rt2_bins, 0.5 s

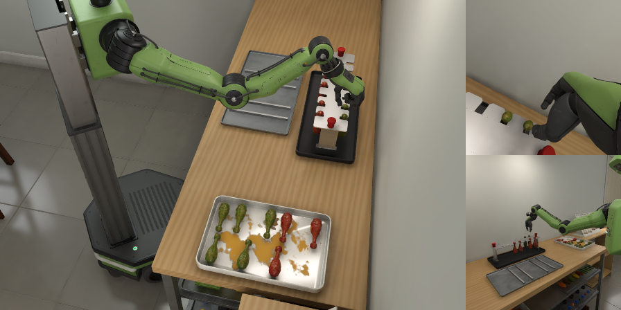R 678 -466 195, 2 -1 -100, 74 -68 2, 19, tips 16 23 124, 16 71 125, 6 43 74, -10 40 66. Base. Camera -93 -1353 1200, 26 62 -74, 92 -40 -1

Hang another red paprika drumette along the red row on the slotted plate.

0 127 126 128 128 128 128 204 128 128 128 128 128 128 128 128 128 128 128 128 128 128 95
